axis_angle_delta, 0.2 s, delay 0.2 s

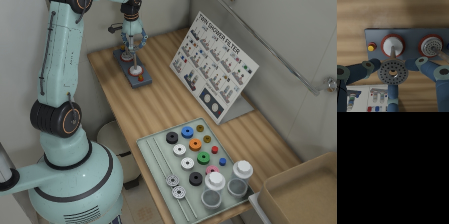R 377 -352 1018, 0 0 -100, 92 -40 0, 42, tips 0 -29 146, 26 15 146, -24 14 146. Base. Camera -811 -107 1950, 63 -22 -75, -32 -95 1

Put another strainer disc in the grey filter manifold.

position: 0.0 0.0 -3.9; gripper: 2.7; thumb: 0.0 1.0 -0.3; index: -1.3 -0.7 -0.5; middle: 1.3 -0.8 -0.5
base: 0.0 0.0 0.0
